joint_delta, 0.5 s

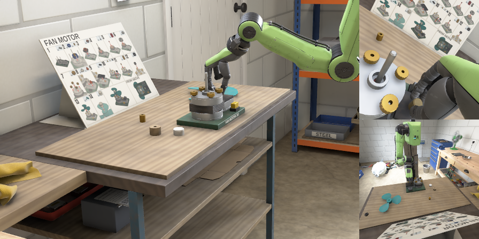R joints 7 17 113 -86 29, 500 -278 92, 0 0 -100, 90 -44 0, 9, tips 15 33 124, 24 57 126, 6 58 125, -10 43 56. Torso joints 774. Base. Camera 312 1328 491, 18 -94 -29, -98 -18 -4

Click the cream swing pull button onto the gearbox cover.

R494499486521499491t504532485i497483492m500484492r500499501 B500500500
